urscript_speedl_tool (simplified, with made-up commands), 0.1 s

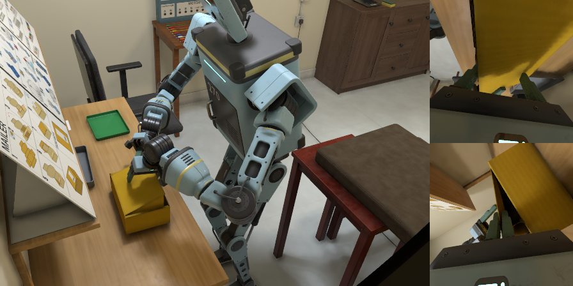R -237 955 1093, -14 18 -97, 28 95 14, 6. L -206 956 1041, -33 89 31, -89 -19 -40, 85. Base. Camera 1883, 3 61 80, 100 -5 0

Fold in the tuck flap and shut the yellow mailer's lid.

right: speedl(in_tool([0.000, 0.000, 0.000, 0.00, 0.00, -0.07]), a=5)
right: rq_move(255)
left: speedl(in_tool([0.000, 0.000, 0.000, 0.00, 0.00, 0.00]), a=5)
left: rq_move(58)
set_base([0.000, 0.000, 0.00])
